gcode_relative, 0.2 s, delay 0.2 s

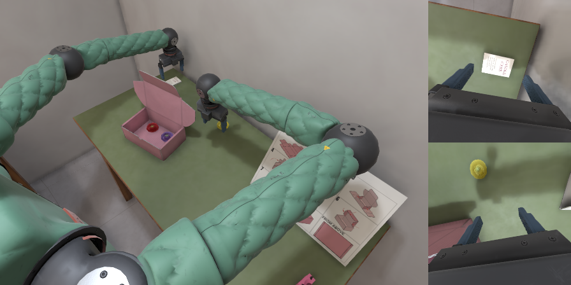R 764 -7 148, 13 -1 -99, -8 -100 0, 79. L 1053 425 66, 4 9 -99, 93 -38 0, 107. Base. Camera 90 -420 959, 55 34 -76, 51 -86 -2

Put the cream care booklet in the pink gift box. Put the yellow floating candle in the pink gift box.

T1 G91 G1 X41.2 Y13.8 Z-24.1 A0.2 B0.0 C0.0 S82.2
T2 G91 G1 X0.2 Y0.6 Z-0.5
